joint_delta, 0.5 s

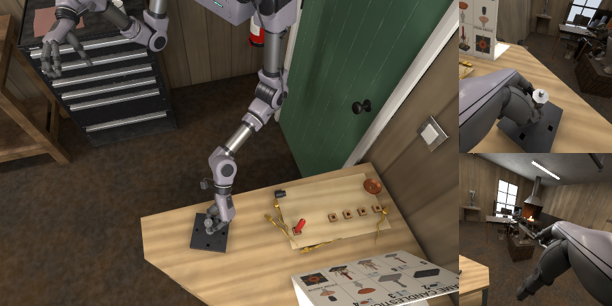R joints 16 5 135 38 -89 11, 503 -147 487, 22 52 -83, 88 26 40, 96, tips 15 -12 123, 26 105 124, 5 106 125, -16 106 122, -40 102 103. L joints -5 7 75 -36 -39 127, 473 394 90, 63 -17 -76, -8 -98 15, 3, tips 14 -33 124, 21 -57 125, 5 -45 63, -12 -43 56, -28 -40 51. Torso joints 710. Base. Camera 633 677 1100, -35 -38 -85, -72 70 -1

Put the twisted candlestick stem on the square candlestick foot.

R500499500500500500500t500500500i500500500 L501501494497504505497t502493498i499508497m500500500r500500500l500500500 B500500500
